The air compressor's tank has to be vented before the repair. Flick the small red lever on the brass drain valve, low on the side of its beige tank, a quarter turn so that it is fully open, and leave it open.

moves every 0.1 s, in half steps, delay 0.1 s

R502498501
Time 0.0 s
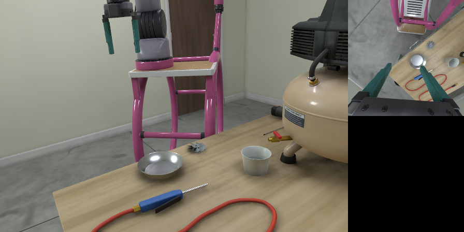C520 R462519462500600500597500477080e475391534

R516506495498500499500
R537518485496500498500
R563532473493498496500
R581542464488498496500
R591548461487498496500
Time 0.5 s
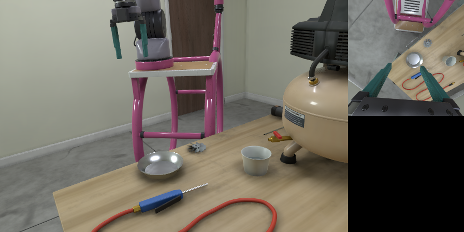C520 R471523457502600497597498478080e476392530

R595550458487496494500
R595548458487496494500
R595548458487498494500
R595550458487498494500
R595550458487498494500
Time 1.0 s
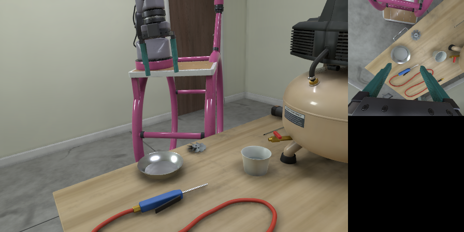C520 R494537446506599487598491480080e480396515

R597550459487498496500
R596550461487498496500
R594550460487498494500
R594550460486496493500
R594550460486496493500
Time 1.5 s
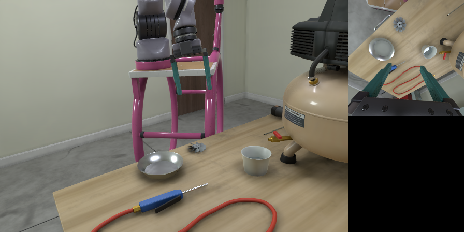C520 R518550435511597477597485483080e492405499

R593550462487498496500
R593550462487498496500
R595550463487498494500
R593550462487498494500
R592550463487498494500
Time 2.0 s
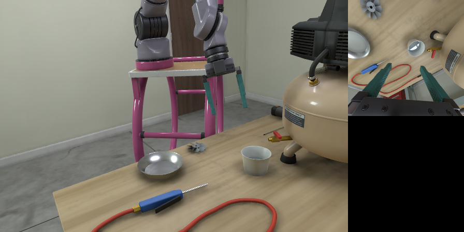C520 R542564424516593467597479487080e511417488

R589548466487496496500
R578542470487498496500
R564532476491498496500
R545522482493498496500
R525512490
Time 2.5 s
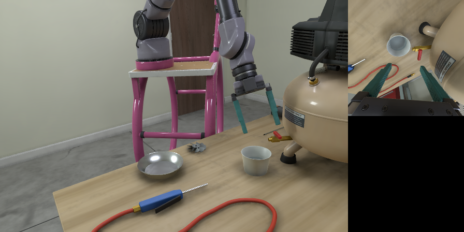C520 R562575416520589459596475491080e528431483

R512504499
hold
hold
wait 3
R499494502
hold
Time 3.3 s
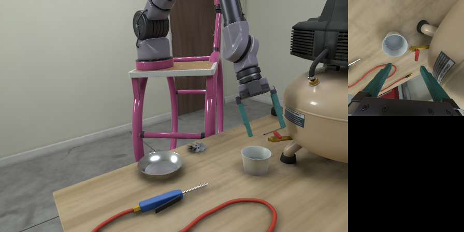C520 R564576415520588458596474492080e530434483

hold
hold
R508522502
R514544503
R516550504
R510534503
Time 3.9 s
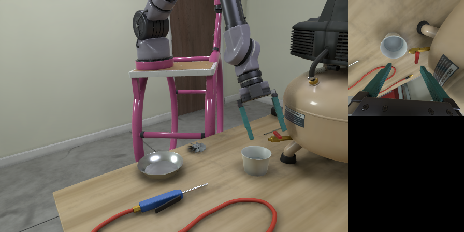C520 R565580415520589458596474492080e532437481

R495518502
R482504500
R473498500
R471498504
R469498509
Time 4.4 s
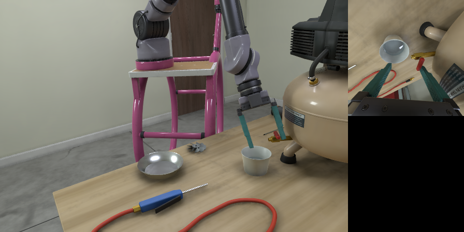C520 R564585415520588458596474493080e532441478

R470498514
R474498521
R479498523
R486500524
R491500522
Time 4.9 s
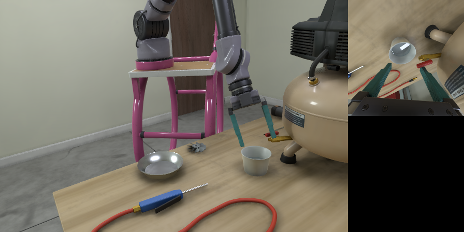C520 R559585418521588458596474492080e529439478

hold
hold
hold
R497488505
R496472498
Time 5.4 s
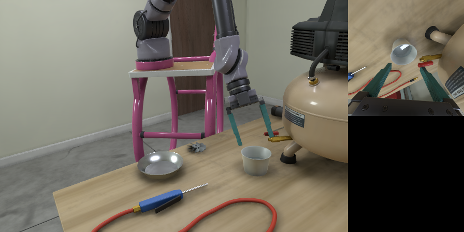C520 R558585419520588457596474491080e529438478

R487440496
R472416497
R458400508
R450400515500500500500
R455414518
